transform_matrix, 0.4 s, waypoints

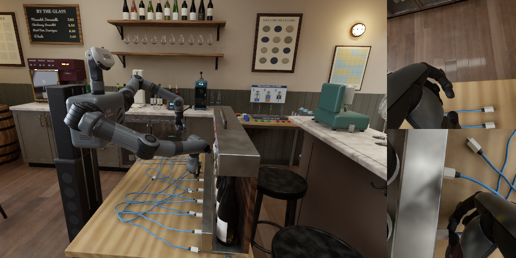R 559 131 31, 30 62 -73, -44 -59 -68, 0, tips 15 39 107, 25 55 110, 6 45 63, -14 43 56. L 425 468 184, 36 -48 -80, 41 -69 60, 11, tips 17 -27 107, 26 -65 109, 6 -44 75, -13 -40 67. Base. Camera 601 -997 636, -7 96 -28, 100 8 2
right matrix: 0.847 -0.439 0.299 0.559 -0.523 -0.589 0.616 0.131 -0.094 -0.678 -0.729 0.031; gripper: 0.000; thumb: 0.015 0.039 0.107; index: 0.025 0.055 0.110; middle: 0.006 0.045 0.063; ring: -0.014 0.043 0.056
left matrix: 0.840 0.408 0.359 0.425 0.541 -0.690 -0.481 0.468 0.051 0.598 -0.800 0.184; gripper: 0.011; thumb: 0.017 -0.027 0.107; index: 0.026 -0.065 0.109; middle: 0.006 -0.044 0.075; ring: -0.013 -0.040 0.067
base: 0.000 0.000 0.000

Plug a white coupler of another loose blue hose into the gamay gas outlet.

right matrix: 0.849 -0.432 0.305 0.556 -0.521 -0.589 0.617 0.131 -0.087 -0.683 -0.725 0.031; thumb: 0.017 0.031 0.108; index: 0.025 0.061 0.108; middle: 0.006 0.044 0.070; ring: -0.014 0.041 0.063
left matrix: 0.808 0.453 0.377 0.436 0.586 -0.687 -0.429 0.435 0.065 0.568 -0.820 0.170; index: 0.026 -0.065 0.110; middle: 0.006 -0.043 0.075
base: 0.001 0.000 0.000
